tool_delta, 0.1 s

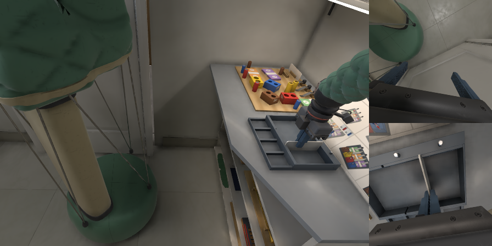R 435 483 483, 0 100 1, 5 1 -100, 2. L -625 650 909, 0 100 0, -77 0 63, 110. Base. Camera 1306, 5 65 75, 100 -7 0

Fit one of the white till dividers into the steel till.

R500500501500500500511 L500500500 B500500500
